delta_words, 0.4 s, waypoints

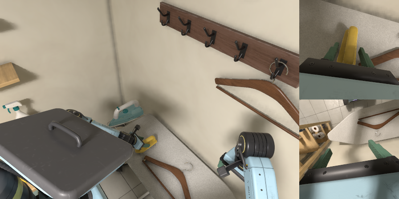R 270 668 327, 0 100 0, -60 0 80, 110. L -49 1100 814, 56 72 42, 60 0 -80, 60. Camera 2048, -1 67 74, 100 2 0

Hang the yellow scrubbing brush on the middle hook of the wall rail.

R right 0 L away 1 close 60
